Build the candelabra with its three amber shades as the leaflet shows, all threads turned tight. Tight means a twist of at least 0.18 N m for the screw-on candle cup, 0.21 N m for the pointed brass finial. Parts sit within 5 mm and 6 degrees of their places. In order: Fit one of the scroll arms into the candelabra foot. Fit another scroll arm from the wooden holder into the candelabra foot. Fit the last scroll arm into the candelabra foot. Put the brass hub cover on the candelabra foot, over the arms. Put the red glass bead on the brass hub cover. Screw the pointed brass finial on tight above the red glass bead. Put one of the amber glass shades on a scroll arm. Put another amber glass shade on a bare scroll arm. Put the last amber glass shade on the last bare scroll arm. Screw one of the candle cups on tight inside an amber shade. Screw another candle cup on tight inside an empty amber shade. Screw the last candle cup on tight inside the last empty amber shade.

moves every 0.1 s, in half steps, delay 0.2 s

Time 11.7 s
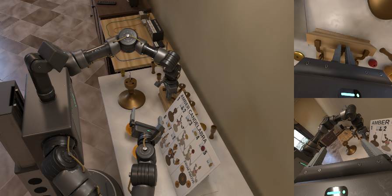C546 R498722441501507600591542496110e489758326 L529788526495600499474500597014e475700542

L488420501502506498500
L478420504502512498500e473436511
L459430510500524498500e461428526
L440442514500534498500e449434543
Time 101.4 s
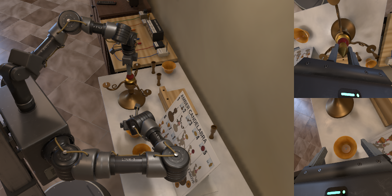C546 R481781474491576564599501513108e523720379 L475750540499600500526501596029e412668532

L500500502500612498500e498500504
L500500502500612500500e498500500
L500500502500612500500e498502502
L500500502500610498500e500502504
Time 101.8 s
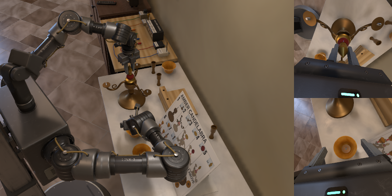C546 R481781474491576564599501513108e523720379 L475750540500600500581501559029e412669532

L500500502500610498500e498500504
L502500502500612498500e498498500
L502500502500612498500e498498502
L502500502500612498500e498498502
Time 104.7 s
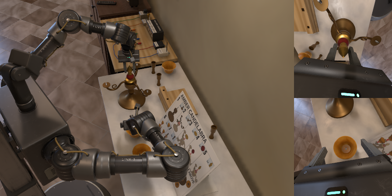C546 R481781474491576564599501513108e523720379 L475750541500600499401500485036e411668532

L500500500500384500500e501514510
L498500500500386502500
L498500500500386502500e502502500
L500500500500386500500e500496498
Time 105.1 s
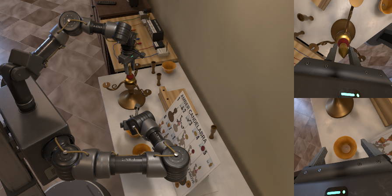C546 R481781474491576564599501513108e523720379 L475750541501600500442500419036e412672535

L500500500500386500500e498494498
L500500500500386500500e500502500
L500498500500386500500e502502500
L500500500500386500500e500500498
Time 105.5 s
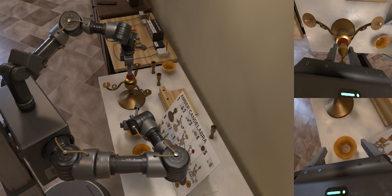C546 R481781474491576564599501513108e523720379 L475750541500600500508500400036e412672535

L498500500500386500500e500500500
L498500500500386502500e502500496
L500500500500386500500e502496496
L500500500500386500500
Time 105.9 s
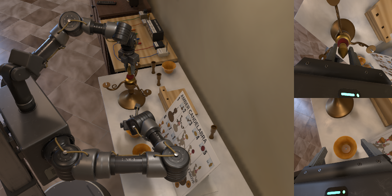C546 R481781474491576564599501513108e523720379 L475750541500600500577500436036e412672535

L498500500500386500500e500502502
L498500500498386500500e500496498
L500500500500386502500e501496494
L500498498500386502500e500500496
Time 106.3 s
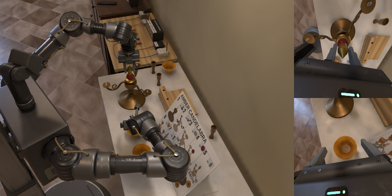C546 R481781474491576564599501513108e523720379 L475750541500600500599500510036e412672535

L500500500500386500500e500500500
L500500502500386500500e498498500
L498500502500384500500
L500500500500386500500e502504502
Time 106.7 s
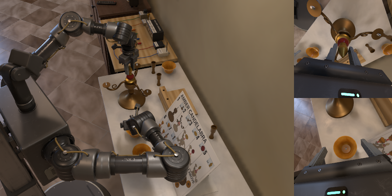C546 R481781474491576564599501513108e523720379 L475750540500600500554500584036e413672534

L500500500500386500500e500498500
L500500498500386502500e500500498
L498500498498386500500e500502504
L500500500498402500465
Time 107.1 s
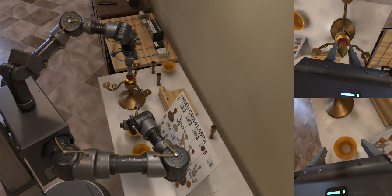C546 R481781474491576564599501513108e523720379 L475750541500600500477500597036e413672535

L500498502500430500500
L500500500500482500500
L500500500500546500500
L498500500500594500500e495478485
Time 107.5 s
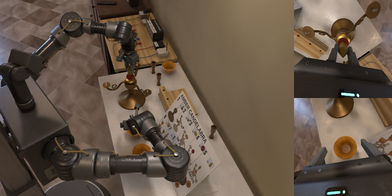C546 R481781474491576564599501513108e523720379 L475750541500600499428501569029e413673536

L498500500500610500500
L498500500500612500500
L498500500500612500500e499488492
L498500502500610498500e500494498
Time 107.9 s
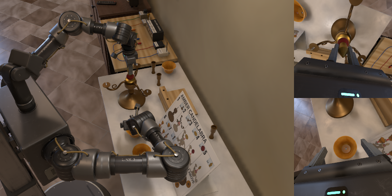C546 R481781474491576564599501513108e523720379 L475750540500600499479501598029e412670534

L498500502500612498500e500500502
L498500502500612498500
L498500502502610500500e500498498
L500500504502610498500e502502500
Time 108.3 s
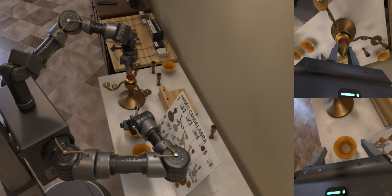C546 R481781474491576564599501513108e523720379 L475750540500600499554501584029e412669533

L500500504502612498500e500502502
L500500504500612498500e498498502
L500500504500610498500e498498504
L502500504500612498500e495502506
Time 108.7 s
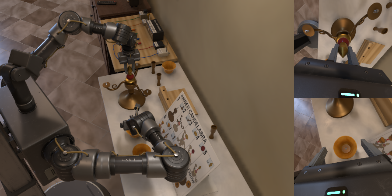C546 R481781474491576564599501513108e523720379 L475750540499600499595501531029e412669532

L502500504500612498500e495502506
L502500504500612496500e495500506
L502500504500610496500e493498505
L502500504500612496500e497500506
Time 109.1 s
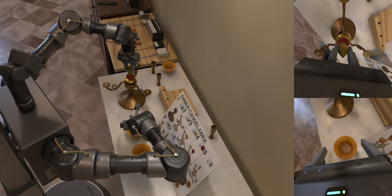C546 R481781474491576564599501513108e523720379 L475750540499600500585501447029e412669532

L502500502500612498500e497502506
L504500502498610498500
L504500502498610498500e498500504
L504500502500610498500e498502504
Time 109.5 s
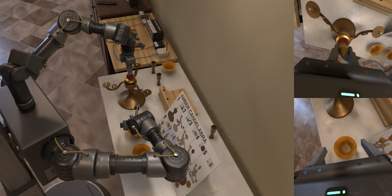C546 R481781474491576564599501513108e523720379 L474750540500600500522500403029e412669533

L502500502500612498500e497502506
L502500500500612498500e498500502
L502500500500612498500e500502504
L502500500500612498500e502502502
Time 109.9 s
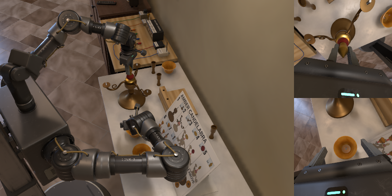C546 R481781474491576564599501513108e523720379 L474750540500600500448500415029e411669533

L502500500500612498500
L502500500500612498500e499490492
L502500500500612498500
L502500498500588498500
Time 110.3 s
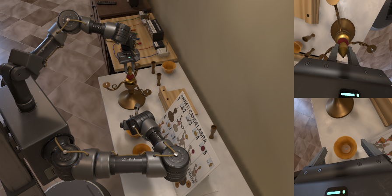C546 R481781474491576564599501513108e523720379 L475751541500600499403500476029e411668533

L500500498500548498500
hold
hold
L500500500500488500510
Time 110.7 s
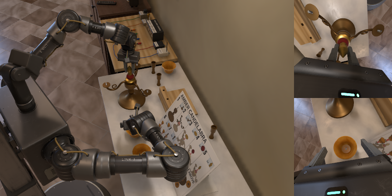C546 R481781474491576564599501513108e523720379 L475751541500600499403500526029e411666531

L500500500500470500507
L500500500500436500500
L500500500500406500500
L500500500500388500500
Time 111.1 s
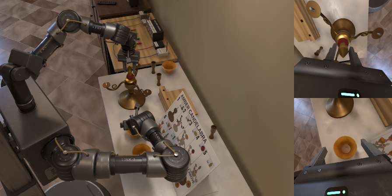C546 R481781474491576564599501513108e523720379 L475751540500600499401500513039e411666531

L500500500500384500500
L500500500500384500500
L500500500500386500500e503516512
L500500500500386500500e500504504
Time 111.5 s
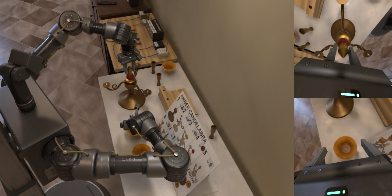C546 R481781474491576564599501513108e523720379 L475751541501600499420500440036e412670534

L500500500500388500500e500498500
L498500500500386500500e500498500
L500500500500386500500e502500498
L500500500500386500500e502502498
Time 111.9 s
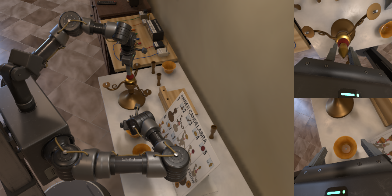C546 R481781474491576564599501513108e523720379 L475751541501600500487500401036e412672536

L500500500500384500500e502500498
L500500500500384500500e502498496
L498500500500386502500e503496494
L498498500500386500500
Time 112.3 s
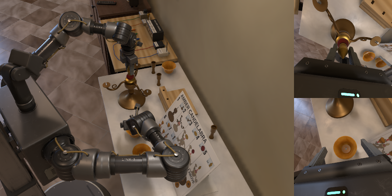C546 R481781474491576564599501513108e523720379 L475751541501600500563500422036e412672535

L500498500500386500500e500502500
L500502502498386500500e500498498
L500500500500384500500e500496496
L498498498500384502500e500502500
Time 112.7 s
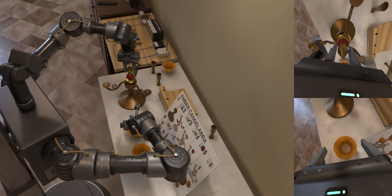C546 R481781474491576564599501513108e523720379 L475751541500600500600500491036e412673535

L498500500500386502500e502500498
L500500500500386500500e500498498
L500500500500386500500e500500500
L500500500500386500500e500502500
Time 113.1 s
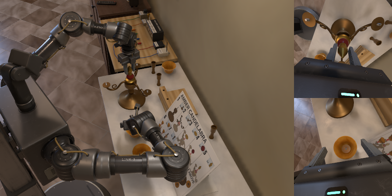C546 R481781474491576564599501513108e523720379 L475751541499600500575501566036e413672535

L500500500498384500500e500500502
L500500500500386500500e498500502
L498500500500384500500e498500502
L498500500500386500500
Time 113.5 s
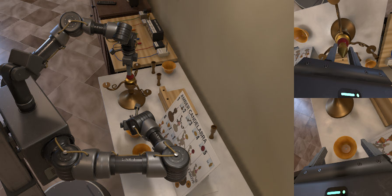C546 R481781474491576564599501513108e523720379 L475751541500600499505501600036e413672535

L500500500498390500465e500504504
L500500500498414500500
L500498500500450500500
L500500498500516500500
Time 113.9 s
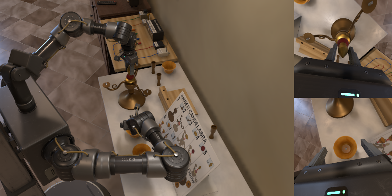C546 R481781474491576564599501513108e523720379 L475751541500600499434501575036e412673536

L500500500500574500500
L500500500500606500500
L500500500502612500500e496474481
L498500502502610500500
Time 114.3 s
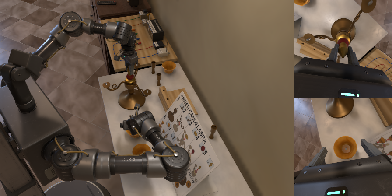C546 R481781474491576564599501513108e523720379 L475751540500600499450501587029e412673535

L498500502502612500500e499490494
L498500502502612500500
L500500502500610498500e500502502
L500500502500612498500e500504502
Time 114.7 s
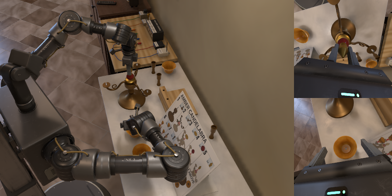C546 R481781474491576564599501513108e523720379 L475751540499600499526501597029e412669533

L500500504500612498500e500504504
L500500504502612498500e500500502
L500500504502612498500e498498502
L500500504502612498500e498498500
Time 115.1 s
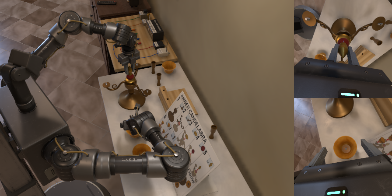C546 R481781474491576564599501513108e523720379 L475751540499600499581501558029e412669533

L500500504500612498500e496496502
L502500504500612498500e496498504
L502500504500612498500e495500506
L502500504500612496500e495502508
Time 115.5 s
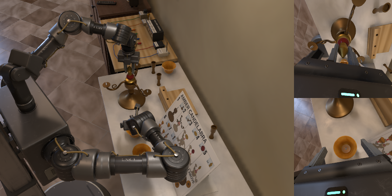C546 R481781474491576564599501513108e523720379 L475751540499600500597501475029e412669532

L502500504500612496500e493500507
L502500504500612498500e495500506
L502500502498612498500e498500504
L502500502498612498500e497502506
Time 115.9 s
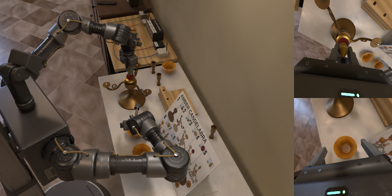C546 R481781474491576564599501513108e523720379 L475751540500600500559500419029e412669533

L502500502500612498500
L502500502500612498500e500500502
L502500502500612500500e502504502
L502500502500612500500e502502500
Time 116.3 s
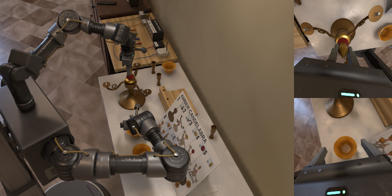C546 R481781474491576564599501513108e523720379 L475751540501600500475500403029e411669533

L500500502500614500500e500498500
L500500502500614498500e500500502
L500500502500616498500
L500500502500616500500
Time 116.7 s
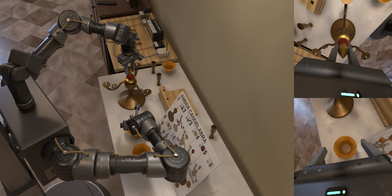C546 R481781474491576564599501513108e523720379 L475751540500600500415500448029e411669533

L502500500500608500500
L500500498500570500500
L500500498500530500500
hold
